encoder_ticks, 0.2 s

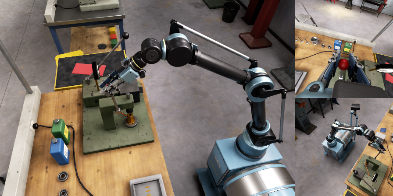R joints -83 24 62 9 41 -13, 350 882 415, -2 76 -65, 100 2 0, 28. Camera -275 831 1059, 64 -13 -76, -20 -98 0
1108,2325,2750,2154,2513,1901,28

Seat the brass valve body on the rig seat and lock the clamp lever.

1109,2322,2750,2155,2514,1900,17
